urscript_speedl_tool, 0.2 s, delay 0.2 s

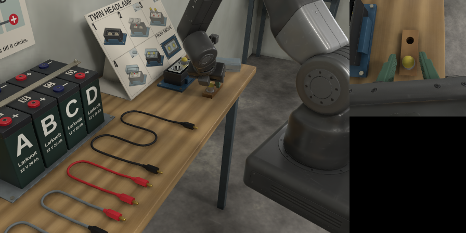R 120 542 1006, 22 78 59, 94 -1 -34, 42. Base. Camera 585, 0 56 83, 100 0 0

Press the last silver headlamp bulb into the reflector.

speedl(in_tool([0.000, 0.000, 0.000, 0.00, 0.00, 0.00]), a=5)
rq_move(228)
set_base([0.000, 0.000, 0.00])
